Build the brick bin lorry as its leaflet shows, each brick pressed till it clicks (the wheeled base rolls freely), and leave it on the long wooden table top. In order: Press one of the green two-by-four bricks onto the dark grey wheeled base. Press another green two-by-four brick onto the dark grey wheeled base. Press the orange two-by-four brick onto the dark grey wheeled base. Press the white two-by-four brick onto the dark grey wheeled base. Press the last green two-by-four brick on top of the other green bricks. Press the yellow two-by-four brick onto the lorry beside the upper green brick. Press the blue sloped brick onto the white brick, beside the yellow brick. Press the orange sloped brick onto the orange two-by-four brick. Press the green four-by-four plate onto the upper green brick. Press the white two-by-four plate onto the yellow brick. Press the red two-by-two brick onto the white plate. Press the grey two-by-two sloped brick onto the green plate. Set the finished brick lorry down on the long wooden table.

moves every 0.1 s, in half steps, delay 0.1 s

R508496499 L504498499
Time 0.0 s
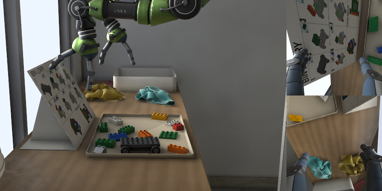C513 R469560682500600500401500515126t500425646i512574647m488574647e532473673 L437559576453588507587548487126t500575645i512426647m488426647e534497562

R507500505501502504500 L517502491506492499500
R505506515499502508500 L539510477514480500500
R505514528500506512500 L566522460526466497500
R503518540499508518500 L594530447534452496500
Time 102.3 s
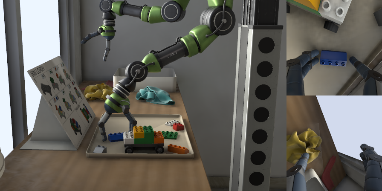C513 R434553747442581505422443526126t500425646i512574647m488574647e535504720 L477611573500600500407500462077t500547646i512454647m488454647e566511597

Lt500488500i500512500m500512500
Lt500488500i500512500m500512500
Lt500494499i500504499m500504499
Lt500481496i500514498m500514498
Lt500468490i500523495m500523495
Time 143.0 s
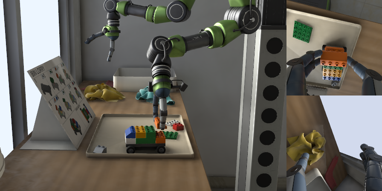C513 R440553742442581505422443526126t500425646i512574647m488574647e541504716 L514592550500600502510502401057t500536645i512462646m488463647e588510600

L498528498500502502500
L498528500
L498524500
L500518500
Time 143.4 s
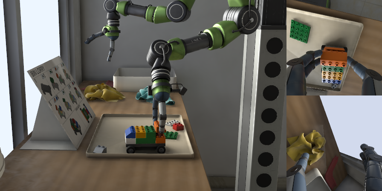C513 R440553742442581505422443526126t500425646i512574647m488574647e541504716 L514596550499600502509502400057t500536645i512462646m488463647e587510599

L500512500
L502510500
hold
L502506498
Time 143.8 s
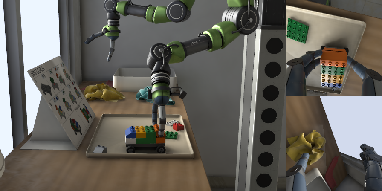C513 R440553742442581505422443526126t500425646i512574647m488574647e541504716 L514598550499600502509502400057t500536645i512462646m488463647e586511599

hold
hold
L502504500
Lt500467489
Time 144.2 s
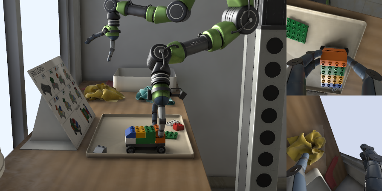C513 R440553743442581505422443526126t500425646i512574647m488574647e541504716 L513598550499600502509502400057t500536645i512462646m488463647e586511599

hold
hold
hold
L504496499
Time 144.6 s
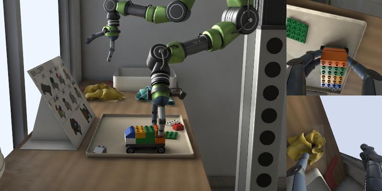C513 R440553743442581505422443526126t500425646i512574647m488574647e541504716 L513598550499600502509502400057t500536645i512462646m488463647e586511599

L504490499
hold
L502490498500500502500
hold
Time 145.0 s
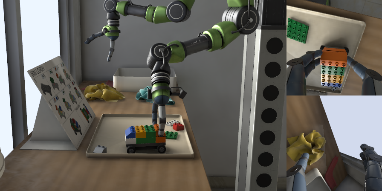C513 R440553742442581505422443526126t500425646i512574647m488574647e541504716 L514597550499600502509502400057t500536645i512462646m488463647e587511599

L502498500
L500502500
L500506500
L500508500
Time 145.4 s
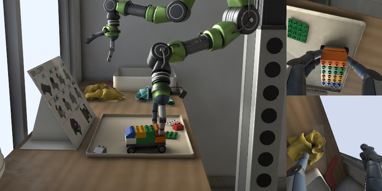C513 R440553743442581505422443526126t500425646i512574647m488574647e541504716 L513597550498600502509502400057t500536645i512462646m488463647e587510599

L502508500
L502506500
L502506500
hold
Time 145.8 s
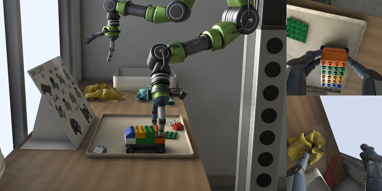C513 R440553743442581505422443526126t500425646i512574647m488574647e541504716 L513598550498600502509502400057t500536645i512462646m488463647e586511599

hold
hold
L502512500
L502520500
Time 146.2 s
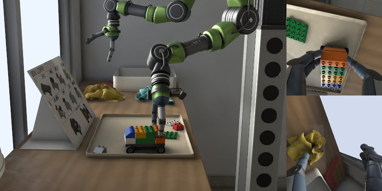C513 R440553743442581505422443526126t500425646i512574647m488574647e541504716 L513598550498600502509502400057t500536645i512462646m488463647e586511599

L504526499500500500500
L506530501
L506530501
L506522499
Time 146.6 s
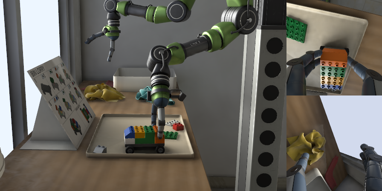C513 R441553743442581505422443526126t500425646i512574647m488574647e541504716 L513599550497600502509502400057t500537644i512463646m488463646e585511599

L508512499
L508502501
L508500501
hold
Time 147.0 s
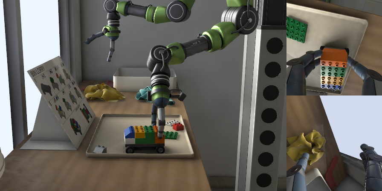C513 R440553743442581505422443526126t500425646i512574647m488574647e541504716 L513599550498600502509502400057t500537644i512463646m488463646e586511599

hold
hold
hold
hold
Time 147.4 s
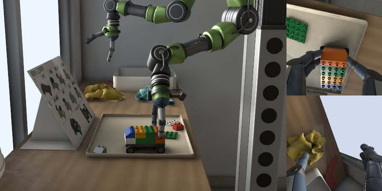C513 R440553743442581505422443526126t500425646i512574647m488574647e541504716 L513599550498600502509502400057t500537644i512463646m488463646e586511599

hold
hold
Lt500467490i500528494m500527494
Lt500484497i500514498m500514498
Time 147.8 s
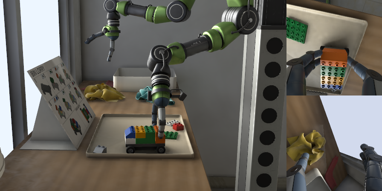C513 R440553743442581505422443526126t500425646i512574647m488574647e541504716 L513599550498600502509502400057t500537644i512462646m488463646e586511599

L502500500t500501500i500500501m500500501
L502498500t500502500i500499500m500499500
L502492500t500502500i500498500m500498500
L502478498t500503500i500497500m500497500
L502464498t500509501i500491500m500492500
L502456500i500493500
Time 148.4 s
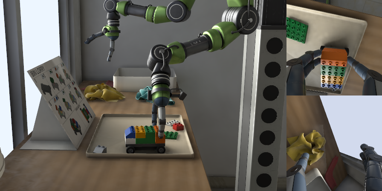C513 R440553742442581505422443526126t500425646i512574647m488574647e541504716 L513597550498600502509502400065t500541644i512459647m488459647e587510599

L502456502t500506501
L502468502
hold
hold
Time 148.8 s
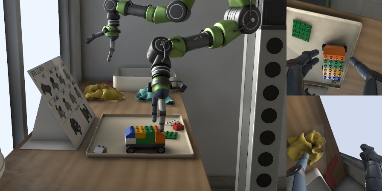C513 R440553743442581505422443526126t500425646i512574647m488574647e541504716 L513591550498600502509502400078t500548645i512453647m488453647e589510600

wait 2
Lt500501500i500498500m500499500
Lt500508501i500492501m500492501
Lt500516502i500482502m500483502
Lt500522501i500478501m500481501
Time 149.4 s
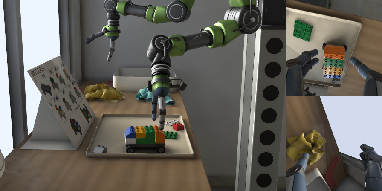C513 R440553742442581505422443526126t500425646i512574647m488574647e541504716 L513591550498600502509502400087t500553646i512448647m488449648e589510600

Lt500519499m500481499
Li500490498m500488498
hold
hold
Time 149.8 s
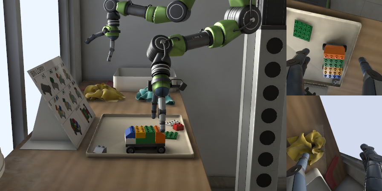C513 R440553742442581505422443526126t500425646i512574647m488574647e541504716 L513591550498600502509502400126t500574646i512428647m488427647e589510600

hold
L503498508500480500500t500492500i500508500m500508500
L507498515502456500500t500488500i500512500m500512500
L509498525504432497500t500489500i500511500m500511500
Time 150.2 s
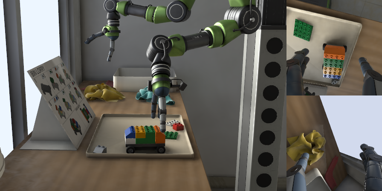C513 R440553743442581505422443526126t500425646i512574647m488574647e541504716 L514591551498600502517502402117t500568646i512434647m488434647e588510600

L512498532504416497500t500490499i500511499m500510499
L513496536504406497500t500489500i500511500m500510500
L513496538504400499500t500489500i500511500m500511500
L515496540505396503500t500489500i500512500m500511500
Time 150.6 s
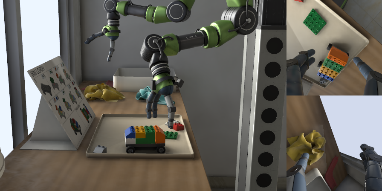C513 R440553742442581505422443526126t500425646i512574647m488574647e541504716 L515590556497600503561504421091t500555646i512447647m488446647e584511597

L515496540503394506500t500489498i500512496m500511498
L515494540504394509500t500489494i500512492m500511494
L515494540504396511500t500488488i500513485m500512488
L517496540508396513500t500487486i500511488m500512486
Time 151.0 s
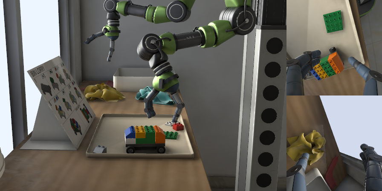C513 R440553742442581505422443526126t500425646i512574647m488574647e541504716 L517590562491600501594509466061t500541640i512464639m488461641e584511597

L517496540510396512500t500489489i500508492m500511489
L515496540514396512500t500494498i500502499m500503499
L515496540516396509500t500500498i500500499m500501498
L515496538519398507500t500498499i500502499m500502499
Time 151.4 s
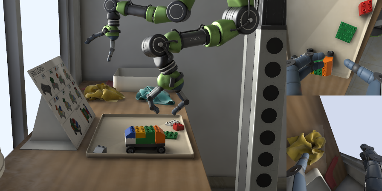C513 R440553742442581505422443526126t500425646i512574647m488574647e541504716 L519589569484599499596516522044t500531632i512470632m488469633e587510600

L515496538523398502500i500502499
L515496538524398498500t500498499
L513496538525398491500
L513500538524398486500
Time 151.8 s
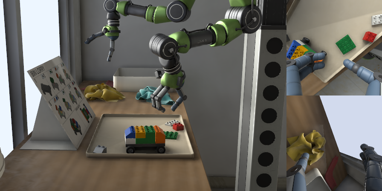C513 R440553743442581505422443526126t500425646i512574647m488574647e541504716 L521589575484599502569510571040t500529630i512472631m488472631e590510603

L513508536525402479500
L510538531520416474500
L506568523517436469500
L505582515512460474500
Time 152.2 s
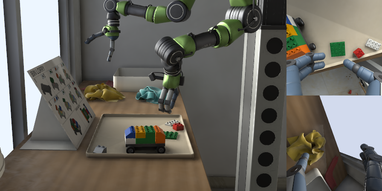C513 R440553743442581505422443526126t500425646i512574647m488574647e541504716 L522593580495600507528494596040t500529629i512472631m488472631e589510603

L503576508507480482500
L502552502503492491500
hold
hold
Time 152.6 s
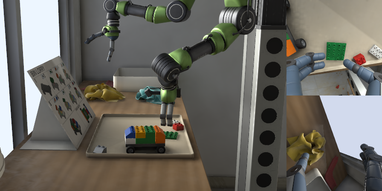C513 R440553742442581505422443526126t500425646i512574647m488574647e541504716 L523603581502599510519490598040t500529629i512472631m488472631e584511600

hold
hold
hold
hold
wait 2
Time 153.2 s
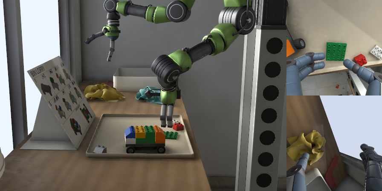C513 R440553743442581505422443526126t500425646i512574647m488574647e541504716 L523603581502599510519490598040t500529629i512472631m488472631e584511599

hold
L502500500
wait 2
L500520498
L500538500
L500554500
L500554500
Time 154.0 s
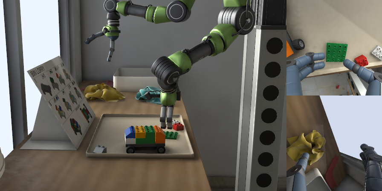C513 R440553743442581505422443526126t500425646i512574647m488574647e541504716 L523607581502599510519490598040t500529629i512472631m488472631e581511598

L502546500
L502534500
L502520500
hold
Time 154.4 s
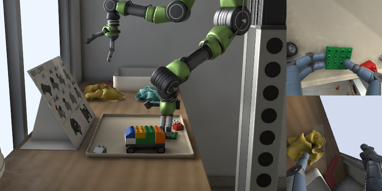C513 R440553742442581505422443526126t500425646i512574647m488574647e541504716 L523614581502599510519490598040t500529629i512472631m488472631e578511596

hold
hold
hold
Lt500496501i500505500m500505500
hold
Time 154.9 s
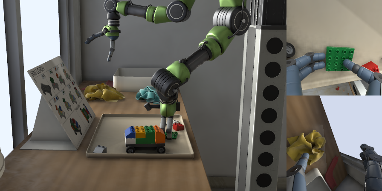C513 R440553743442581505422443526126t500425646i512574647m488574647e541504716 L523615581502599510519489598040t500529629i512472631m488472631e578511596

Lt500496501i500505500m500505500
Lt500499500i500501500m500501500
Lt500497499i500503499m500503499
Lt500496498
Li500503499m500503499
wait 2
L502500500
L502496500
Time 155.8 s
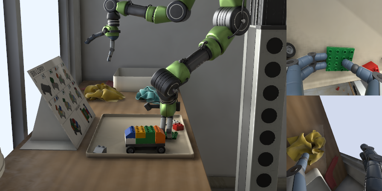C513 R440553743442581505422443526126t500425646i512574647m488574647e541504716 L522615581502599510519490598033t500526629i512476630m488476631e578511596

L502492500
L502480500
L502466500t500496499i500503499m500503499
L502450500
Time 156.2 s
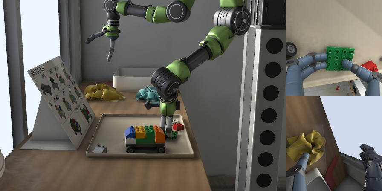C513 R440553742442581505422443526126t500425646i512574647m488574647e541504716 L522612581502599510519490598032t500526629i512476631m488476631e579511597

L502440500t500495499i500504499m500504499
L499426496t500494498
L496410489500496500500i500505498m500505498
L485412464500492500500t500493497i500506498m500506498
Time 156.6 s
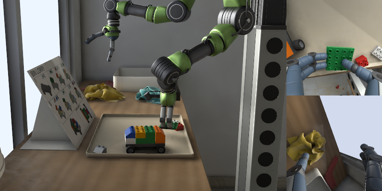C513 R440553743442581505422443526126t500425646i512574647m488574647e541504716 L522602581502599510519490598032t500525629i512476631m488476631e584511600

L469432430500484500500t500492497
L454460401500476500500t500492496i500507497m500507497
L444482382498472498500
L443494376498470498500t500490495i500508497
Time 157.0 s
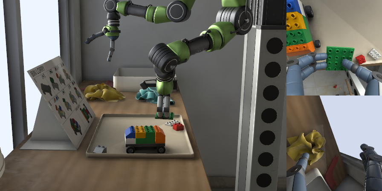C513 R440553743442581505422443526126t500425646i512574647m488574647e541504716 L516593568501599510508490599032t500525629i512476631m488476631e578511596

L443498376498472498500
L452500389498474500500t500489495m500508497
L459498410498478500500
L472498436498484500500t500488494i500509496m500509496
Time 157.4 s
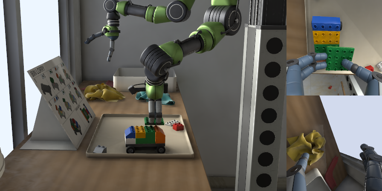C513 R440553742442581505422443526126t500425646i512574647m488574647e541504716 L508593550500600510494490599032t500525629i512476631m488476631e566511585

hold
hold
Lt500487494i500511496m500511496
Lt500486493
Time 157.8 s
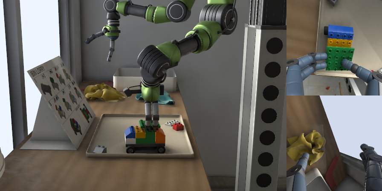C513 R440553742442581505422443526126t500425646i512574647m488574647e541504716 L505593546499600509490491599032t500525629i512476631m488476631e564510582

hold
Lt500485492i500512495m500512495
L502500500
hold
L502504502t500484491i500513494m500513494
L502510502498500500500
L502512502t500483490i500514493m500514493
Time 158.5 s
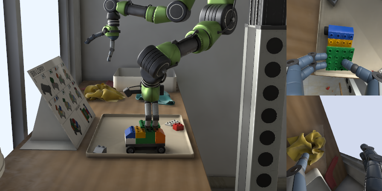C513 R440553742442581505422443526126t500425646i512574647m488574647e541504716 L505594546499600509490491599032t500525629i512476631m488476631e564510582

L502512502
L502510502t500482489i500515493m500515493
L502508500
L502506500t500481489i500516493m500516493
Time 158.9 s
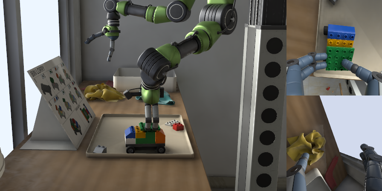C513 R440553742442581505422443526126t500425646i512574647m488574647e541504716 L505596546499600508490492599032t500525629i512476631m488476631e564510582

L502504500
L502504500t500480488i500516492m500516492
hold
Lt500479488i500517492m500517492
hold
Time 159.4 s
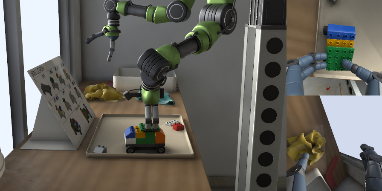C513 R440553743442581505422443526126t500425646i512574647m488574647e541504716 L505596546499600508490492599032t500525629i512476631m488476631e563510582

Lt500478487i500518491m500518491
hold
Lt500483491i500514494m500514494
Lt500494497i500505498m500505498
L502502500t500501500i500499500m500499500
L502498500t500502500i500498500m500498500
L502494500t500503500i500496500m500496500
L502480500
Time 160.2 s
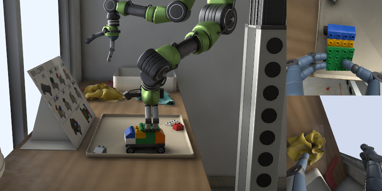C513 R440553742442581505422443526126t500425646i512574647m488574647e541504716 L505596546499600508490492599035t500527629i512475631m488475631e563510582

L503468504i500497500m500497500
L501466516498500498500
L500474535494500499500t500501501
L497488549490500500500
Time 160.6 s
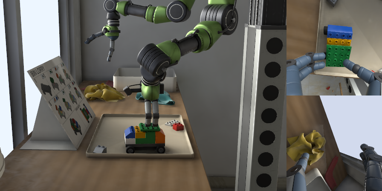C513 R440553742442581505422443526126t500425646i512574647m488574647e541504716 L505591548500600507490493599040t500529629i512472631m488472631e566510584

L494500558488500500500
L496510547488500500500
L498518533
L499520516
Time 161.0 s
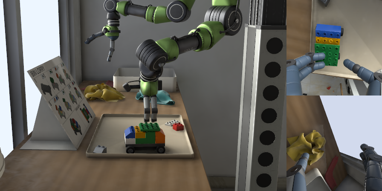C513 R440553743442581505422443526126t500425646i512574647m488574647e541504716 L504592555500600500490500599041t500529630i512472631m488472631e570511590

L501524506
L502528502
L502532500
L502534502
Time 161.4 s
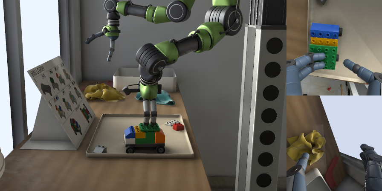C513 R440553742442581505422443526126t500425646i512574647m488574647e541504716 L504595556500600499490501599040t500529630i512473629m488473629e569511589

L505540503
L507540505i500499503m500499503
L507534505m500498505
L507520505i500498506m500498506
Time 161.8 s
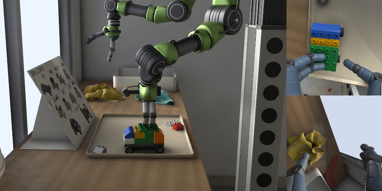C513 R441553743442581505422442526126t500425646i512574647m488574647e541504716 L503597555499600497490503599039t500529630i512473627m488473626e569511589

L507504507m500498507
L509490504i500498507
L507482505i500498506m500498506
L507482503m500498505
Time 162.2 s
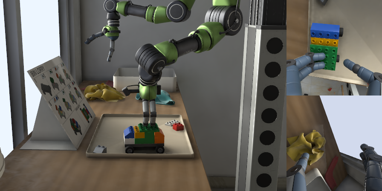C513 R440553743442581505422443526126t500425646i512574647m488574647e541504716 L504595556500600498490502599041t500529630i512472632m488472632e570511590

hold
Li500500499m500501499
Li500501497m500502496
L502498500
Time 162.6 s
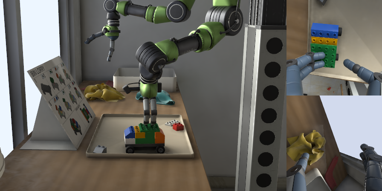C513 R440553742442581505422443526126t500425646i512574647m488574647e541504716 L504594556500600500490500599041t500529630i512471633m488472633e570511590

Li500501498
hold
L500506500
L500512500
L500522500
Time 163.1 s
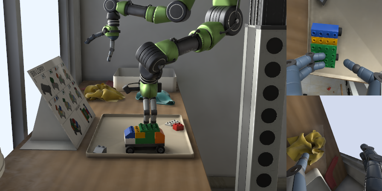C513 R440553742442581505422443526126t500425646i512574647m488574647e541504716 L504594556500600500490500599040t500529630i512472631m488472631e570511590

L502530500
L502536500
L505542503
L505540505i500498504m500497504
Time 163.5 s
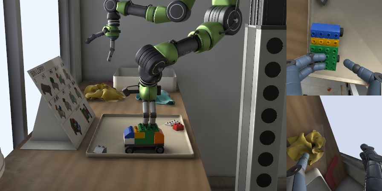C513 R441553743442581505422442526126t500425646i512574647m488574647e541504716 L503597555499600498490502599038t500529630i512475626m488475626e568511589

L507534507i500496506m500496506
L507518507m500495508
L507502507i500494509m500494509
L507488507i500493509m500493509
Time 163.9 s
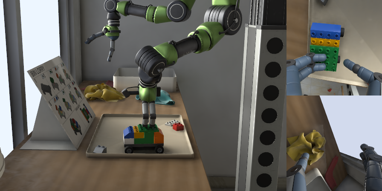C513 R440553743442581505422443526126t500425646i512574647m488574647e541504716 L503597555499600498490502599038t500529630i512474627m488474627e569511589

L507478505i500493508m500493508
L507482503i500494506m500494506
Li500495504
L504490499i500502498m500502498
